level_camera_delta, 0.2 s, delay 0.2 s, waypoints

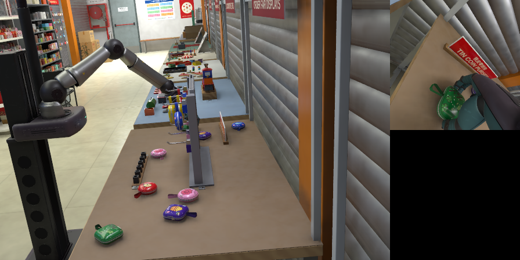R -87 591 1961, -8 97 -25, 95 0 -31, 64, tips 15 7 125, 23 86 125, 6 86 125, -10 40 60, -21 39 54. Base. Camera 617, -3 30 95, 100 9 0

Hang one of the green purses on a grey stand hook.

R477458423542507503486t501520498i500490500m500491499r500501497l500500499 B500500500
